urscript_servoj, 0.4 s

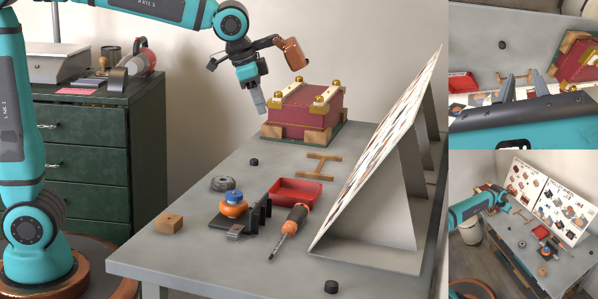R joints -46 -9 112 6 56 3, 451 429 943, 18 31 -93, -66 74 12, 36. Camera 1404 -650 1329, -67 67 -33, 70 71 1
servoj([-0.7997, -0.1528, 1.9554, 0.1039, 0.9759, 0.0451])
rq_move(172)

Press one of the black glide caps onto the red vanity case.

servoj([-0.7114, -0.1951, 2.1281, 0.1857, 0.7938, -0.4184])
